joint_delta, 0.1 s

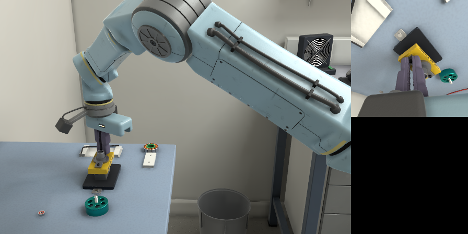R joints 15 56 -36 75 16 69 44, 580 -344 63, 0 0 -100, -87 50 0, 5. Torso joints 535. Base. Camera 360 487 502, 6 -92 -40, -100 -6 -1

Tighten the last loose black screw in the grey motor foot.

R465526420499563537743495 B500500500
